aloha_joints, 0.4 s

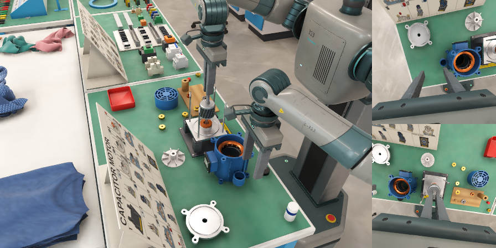R joints 110 17 -92 100 109 -90 83, 540 2 1043, 0 0 -100, 0 -100 0, 10. L joints 91 55 -77 118 98 -102 -119, 520 292 976, 0 -1 -100, -5 -100 1, 62. Torso joints 634. Base. Camera 878 769 1621, -24 -71 -66, -95 32 0
[1.596, 0.960, -1.343, 2.060, 1.702, -1.778, -2.071, 0.48, 1.922, 0.291, -1.608, 1.752, 1.910, -1.571, 1.451, 0.07, 0.634, 0.000, 0.000, 0.000]

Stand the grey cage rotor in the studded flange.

[1.596, 0.961, -1.343, 2.061, 1.702, -1.778, -2.071, 0.48, 1.906, 0.294, -1.616, 1.764, 1.894, -1.559, 1.457, 0.00, 0.634, 0.000, 0.000, 0.000]
